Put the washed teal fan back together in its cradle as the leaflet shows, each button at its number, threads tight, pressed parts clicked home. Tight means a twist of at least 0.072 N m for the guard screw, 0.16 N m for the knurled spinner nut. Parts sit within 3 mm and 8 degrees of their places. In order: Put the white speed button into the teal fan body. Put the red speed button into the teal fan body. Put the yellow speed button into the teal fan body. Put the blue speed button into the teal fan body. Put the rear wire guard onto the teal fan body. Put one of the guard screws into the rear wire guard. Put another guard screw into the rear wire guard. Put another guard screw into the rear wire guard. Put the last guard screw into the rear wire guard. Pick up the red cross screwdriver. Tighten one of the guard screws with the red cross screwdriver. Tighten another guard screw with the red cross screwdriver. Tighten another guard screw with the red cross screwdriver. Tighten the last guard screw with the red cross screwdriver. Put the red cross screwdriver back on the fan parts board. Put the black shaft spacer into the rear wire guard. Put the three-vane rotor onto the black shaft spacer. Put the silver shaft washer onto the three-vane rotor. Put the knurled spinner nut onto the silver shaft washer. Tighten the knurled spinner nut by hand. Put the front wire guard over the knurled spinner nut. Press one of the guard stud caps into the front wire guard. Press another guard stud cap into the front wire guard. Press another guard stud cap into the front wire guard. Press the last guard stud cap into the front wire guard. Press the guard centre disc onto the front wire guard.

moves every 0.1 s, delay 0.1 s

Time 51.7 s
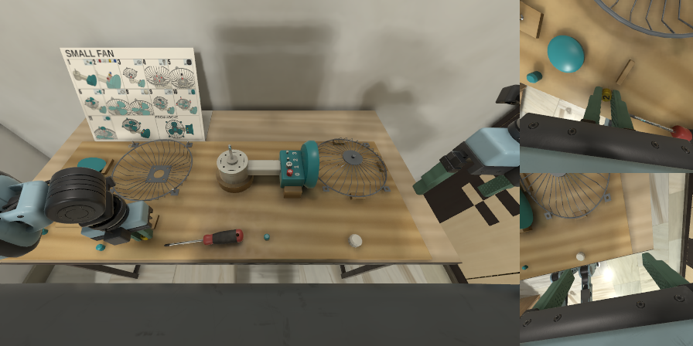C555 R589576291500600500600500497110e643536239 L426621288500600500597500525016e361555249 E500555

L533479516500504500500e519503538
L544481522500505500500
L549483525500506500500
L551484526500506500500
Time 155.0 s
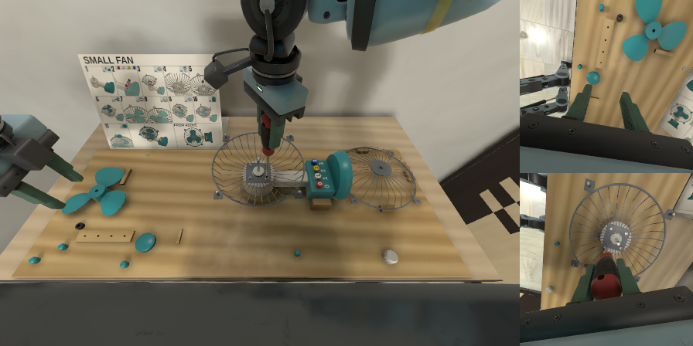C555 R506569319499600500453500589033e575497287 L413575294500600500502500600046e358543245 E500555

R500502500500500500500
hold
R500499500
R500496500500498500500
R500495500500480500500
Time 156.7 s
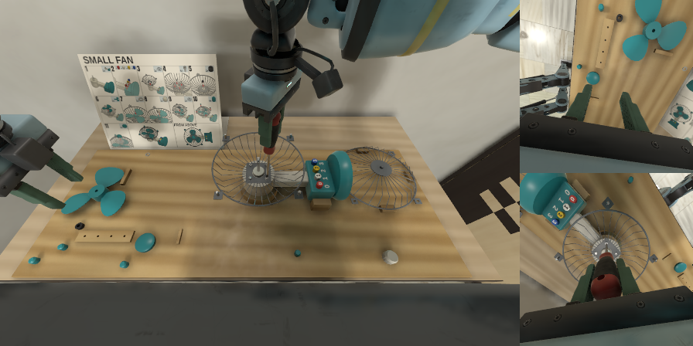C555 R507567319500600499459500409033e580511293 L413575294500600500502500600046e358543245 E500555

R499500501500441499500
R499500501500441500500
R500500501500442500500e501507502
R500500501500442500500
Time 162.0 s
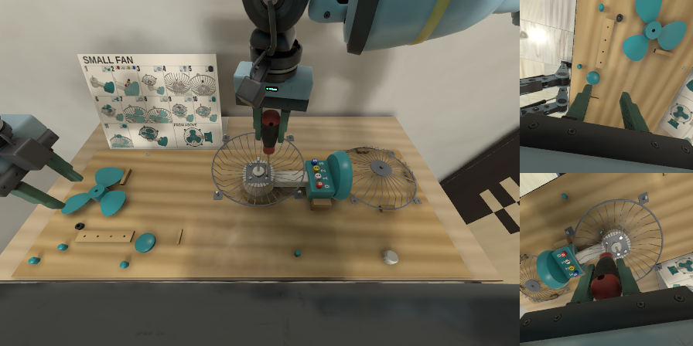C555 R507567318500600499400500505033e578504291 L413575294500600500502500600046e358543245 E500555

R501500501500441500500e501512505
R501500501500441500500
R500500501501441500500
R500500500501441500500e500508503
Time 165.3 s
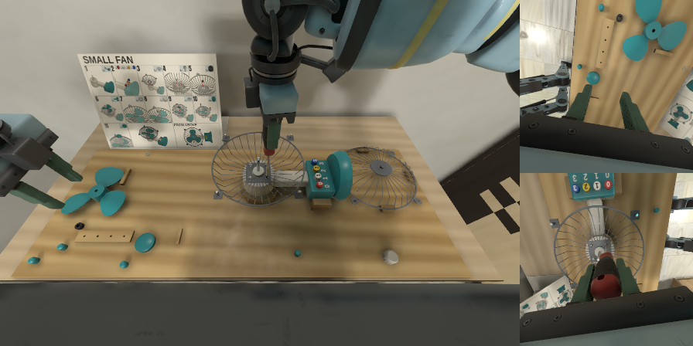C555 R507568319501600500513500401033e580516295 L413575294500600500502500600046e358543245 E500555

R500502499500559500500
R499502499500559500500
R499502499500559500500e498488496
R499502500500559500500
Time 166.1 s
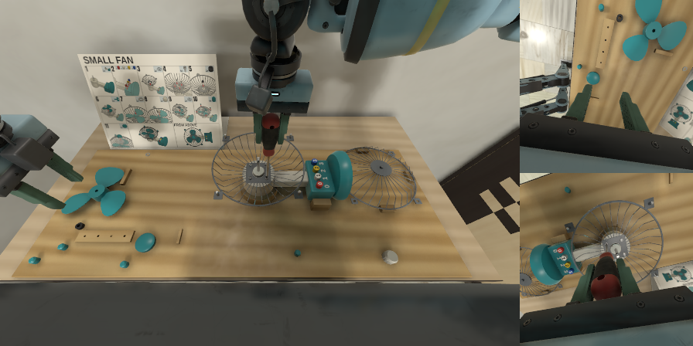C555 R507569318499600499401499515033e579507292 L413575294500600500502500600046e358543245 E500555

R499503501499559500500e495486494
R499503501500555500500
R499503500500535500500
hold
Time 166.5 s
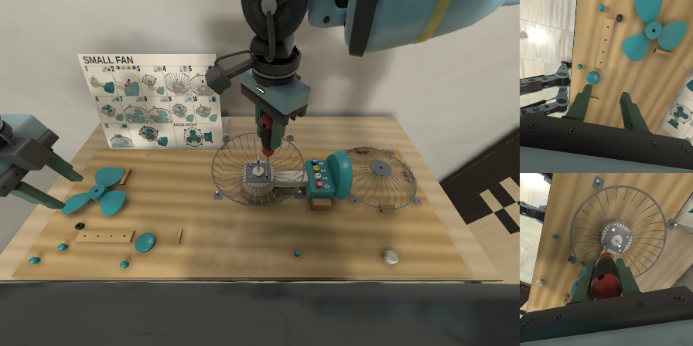C555 R506569319499600500446500584033e577501289 L413575294500600500502500600046e358543245 E500555

hold
hold
R500498500
R500495500500496500500
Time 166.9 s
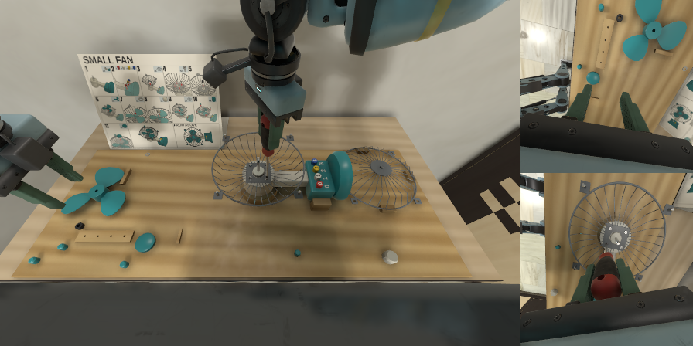C555 R506569318499600500456500590033e577500289 L413575294500600500502500600046e358543245 E500555

R500495500500476500500
R501497499500454500500
R501499500500443500500
R501500500501441500500e503511505
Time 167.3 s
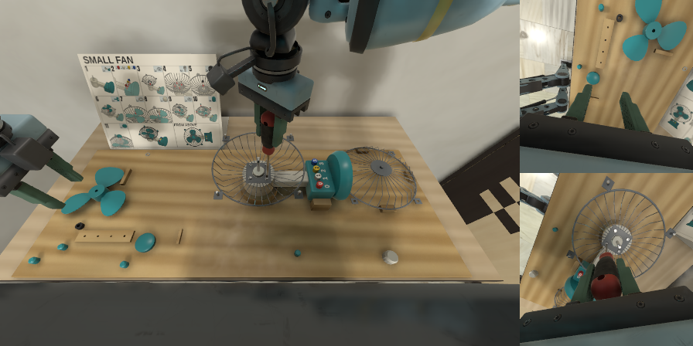C555 R507567318499600499421500562033e578502290 L413575294500600500502500600046e358543245 E500555

R501500500501441500500
R501500500500441499500
R501500500500442499500
R501500500500442500500
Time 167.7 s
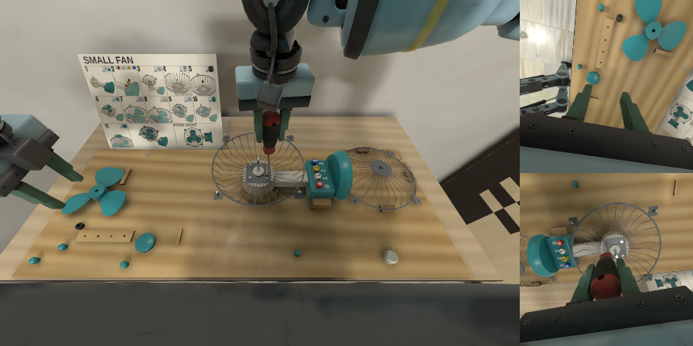C555 R507567318500600499402500479033e579508292 L413575294500600500502500600046e358543245 E500555

R501500501500441500500e503510503
R501500501500441500500
R500500501501441500500
R500500501500441500500
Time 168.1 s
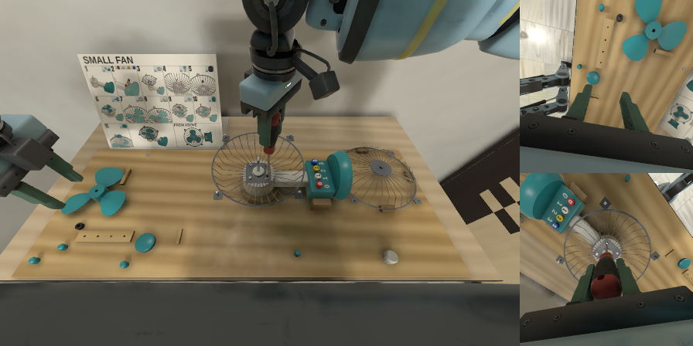C555 R507567319501600499453500412033e579513294 L413575294500600500502500600046e358543245 E500555

R500500501500441500500e501507502
R500500501500441500500
R499500500500441500500
R499500500500442500500
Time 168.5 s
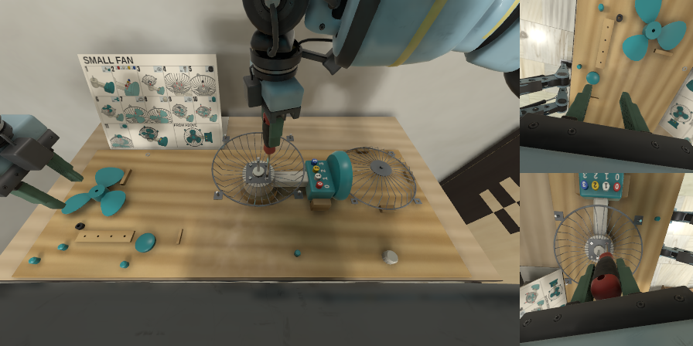C555 R507567319501600500528500404033e580517295 L413575294500600500502500600046e358543245 E500555

R499500501501442500500e500508502
R499500501501441500500
R499499500500441500500
R499500500500441500500e500504501
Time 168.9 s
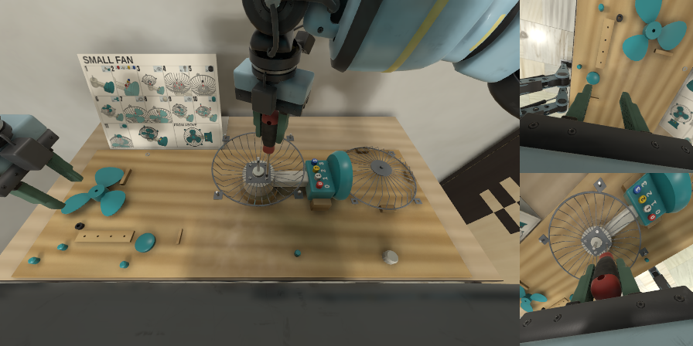C555 R507567319500600501595500469033e580521296 L413575294500600500502500600046e358543245 E500555

R499500500500441500500
R499500499501445499500
R499504499500465500500
R500505500500487500500
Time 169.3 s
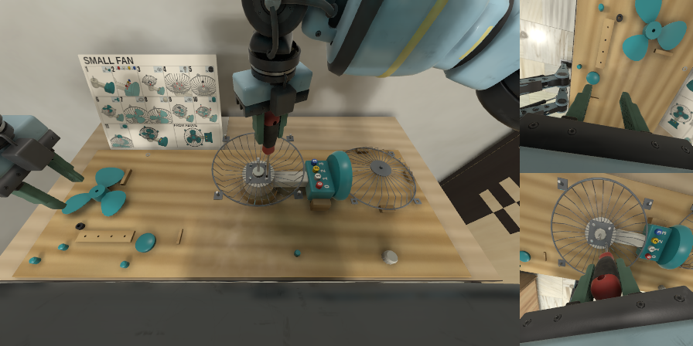C555 R506568319500600501588500547033e579524297 L413576294500600500502500600046e358543245 E500555

R500504501
hold
hold
R501501500500524500500
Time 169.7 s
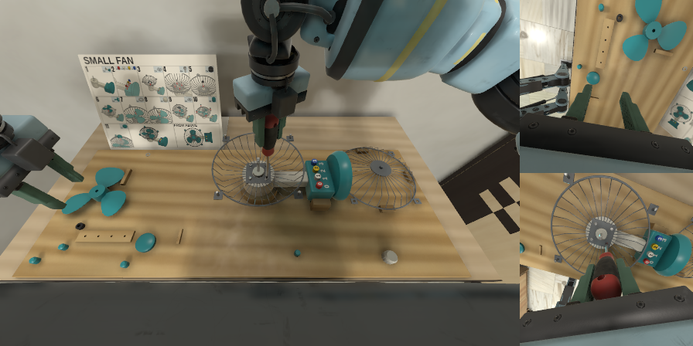C555 R506569319500600501586500552033e579525297 L413576294500600500502500600046e358543245 E500555

R501501500500548500500
R501502501500558500500
R501502501499559500500e501492498
R501502500500559500500
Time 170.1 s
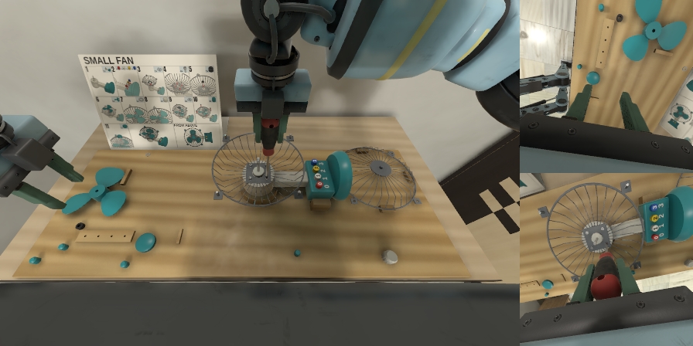C555 R507569320501600501599500487033e579524297 L413576294500600500502500600046e358543245 E500555

R501502499500559500500
R501502499500559500500
R501502500500559500500e500492498
R501502500499559500500
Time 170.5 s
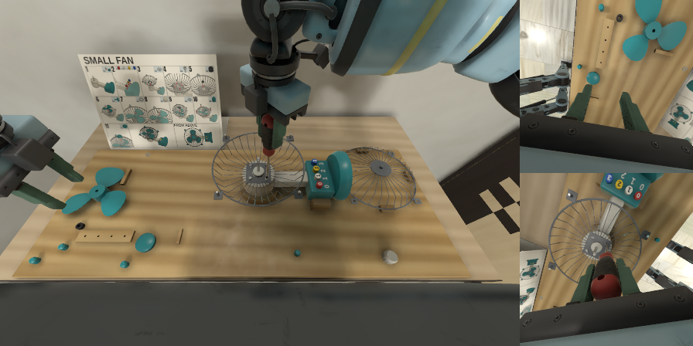C555 R507569319501600500554500416033e580520296 L413576294500600500502500600046e358543245 E500555

R501502499500559500500
R501502499500559500500e500490497
R500502499500559500500
R500502499499559500500
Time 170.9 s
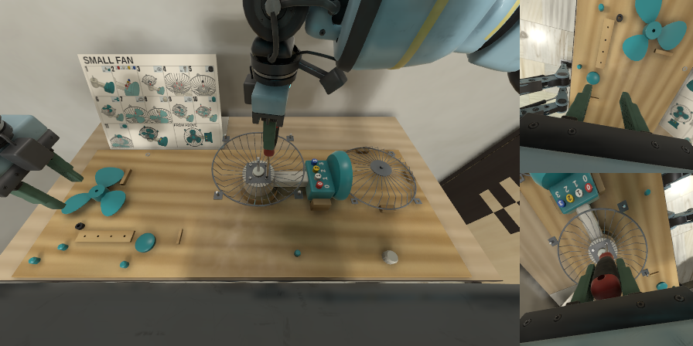C555 R507569319500600500481500402033e580516295 L413575294500600500502500600046e358543245 E500555

R499502499499559499500
R499502499499558500500e497489497
R499502499500559500500
R499502499500559500500
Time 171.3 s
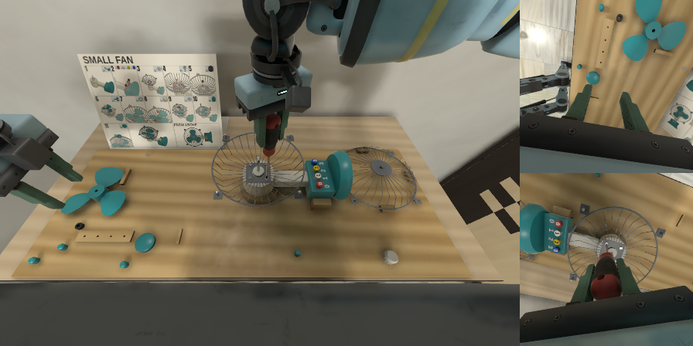C555 R507569318500600499408499462033e580512294 L413575294500600500502500600046e358543245 E500555

R499502500499558500500
R499503500499559500500e496486495
R499503500499557500500
R499503500500544500500
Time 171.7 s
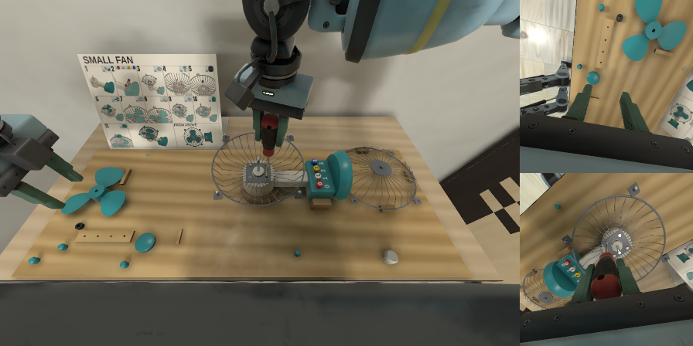C555 R507569318499600499411499545033e579507292 L413575294500600500502500600046e358543245 E500555

R500500500500482500500
hold
hold
hold
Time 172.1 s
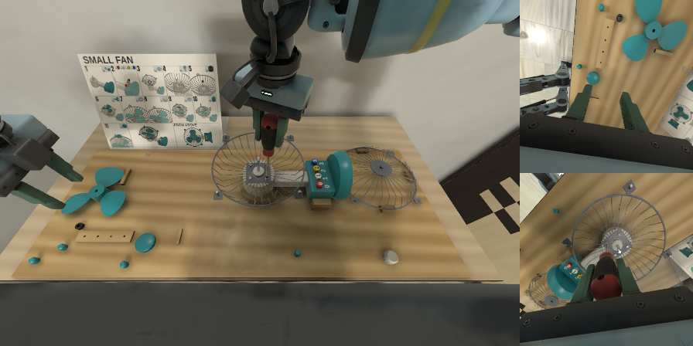C555 R507569318499600499409500541033e579506291 L413575294500600500502500600046e358543245 E500555

hold
R500501500500509500500
R499502500500519500500
R499502500500523500500
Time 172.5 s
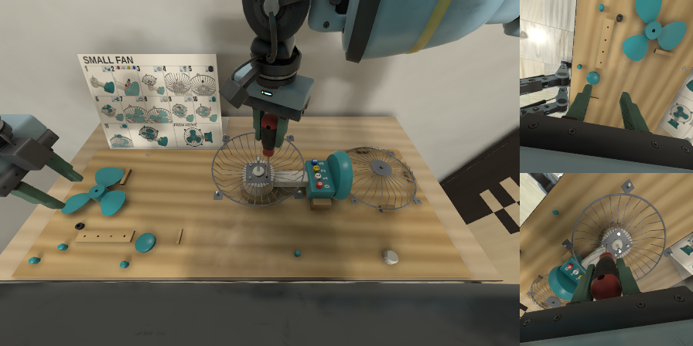C555 R507569318499600499411499545033e579506292 L413575294500600500502500600046e358543245 E500555

R499502500500522500500
R500502500499514500500
hold
R500502500500502500500
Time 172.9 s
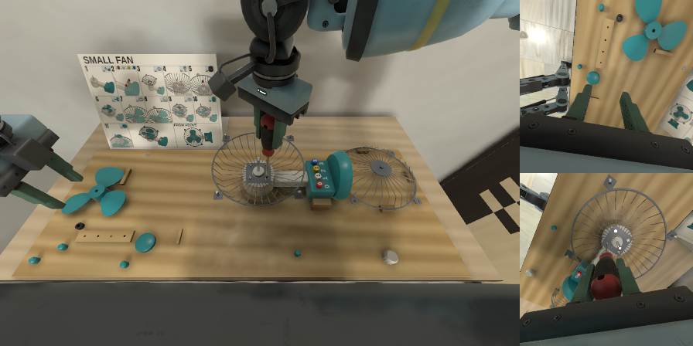C555 R506569318499600500426500567033e578505291 L413575294500600500502500600046e358543245 E500555

hold
hold
R500495500
R500489500500497500500
R500485500500477500500
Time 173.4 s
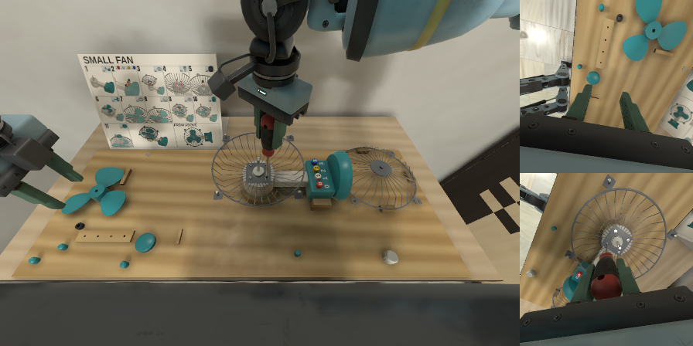C555 R506569318499600500427500568033e578504291 L413575294500600500502500600046e358543245 E500555

R500489499500454500500e501504502
R499496500500444500500e500509504
R497499500500443500500e498511505
R496501500500442500500
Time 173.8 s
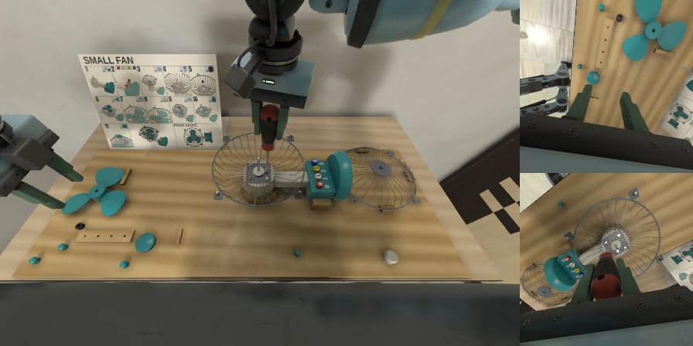C555 R506564318499600500405499530033e578506291 L413575294500600500502500600046e358543245 E500555

R496499500501442500500
R496500500500442500500
R496500500500441500500e495510505
R495500501501442500500e495508504
